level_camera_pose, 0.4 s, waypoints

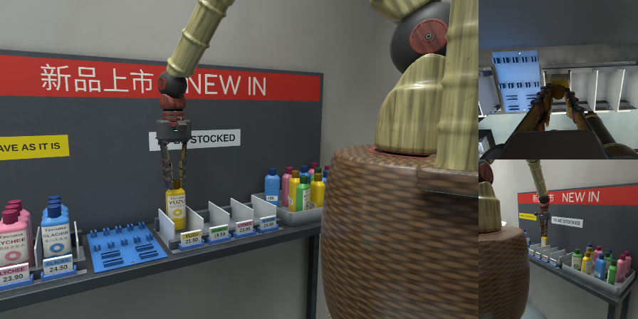R -188 211 918, 0 100 0, 87 0 49, 26. Base. Camera 368, 0 16 99, 100 0 0
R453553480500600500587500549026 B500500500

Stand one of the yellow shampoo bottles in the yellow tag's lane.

R453555479500600500587500549018
